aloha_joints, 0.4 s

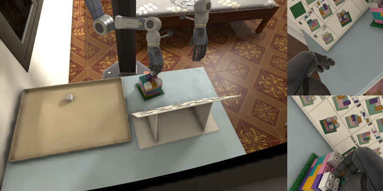R joints -46 36 -18 70 -21 -83 36, 433 179 112, 7 -20 -98, 93 38 -1, 14, tips 15 26 124, 15 66 125, 6 45 63, -10 43 56, -22 42 51. L joints 106 101 -136 117 35 -11 51, 303 411 132, 0 0 -100, -100 0 0, 96, tips 15 12 123, 21 -106 124, 4 -106 125, -12 -107 122, -28 -104 102. Torso joints 610. Base. Camera 1063 81 836, -55 4 -84, 2 100 4
[1.855, 1.767, -2.375, 2.050, 0.609, -0.188, 0.896, 1.00, 0.015, 0.012, 0.123, 0.021, -0.106, 0.124, 0.004, -0.106, 0.125, -0.012, -0.107, 0.122, -0.028, -0.104, 0.102, -0.809, 0.628, -0.321, 1.222, -0.364, -1.443, 0.629, 0.15, 0.015, 0.026, 0.124, 0.015, 0.066, 0.125, 0.006, 0.045, 0.063, -0.010, 0.043, 0.056, -0.022, 0.042, 0.051, 0.610, 0.000, 0.000, 0.000]

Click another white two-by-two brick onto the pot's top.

[1.854, 1.766, -2.375, 2.049, 0.610, -0.188, 0.896, 1.00, 0.015, 0.012, 0.123, 0.021, -0.106, 0.124, 0.004, -0.106, 0.125, -0.013, -0.107, 0.122, -0.028, -0.104, 0.102, -0.800, 0.604, -0.322, 1.231, -0.362, -1.403, 0.630, 0.00, 0.019, 0.058, 0.112, 0.021, 0.033, 0.111, 0.006, 0.045, 0.063, -0.011, 0.043, 0.056, -0.022, 0.042, 0.051, 0.610, 0.000, 0.000, 0.000]
